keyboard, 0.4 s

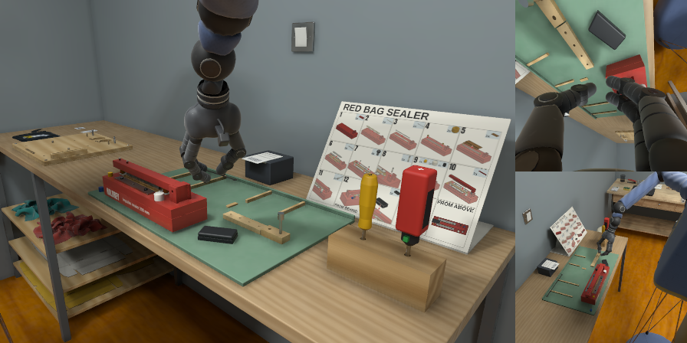R -99 251 808, -9 90 43, -96 5 -29, 15, tips 0 -20 175, 15 17 177, -15 19 177. Camera 406, 0 30 95, 100 0 0

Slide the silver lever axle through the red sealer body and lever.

> d76 f1 s49 i12 e14 j10 z7 thumb 0 -10 4 index 0 9 3 middle 0 8 2
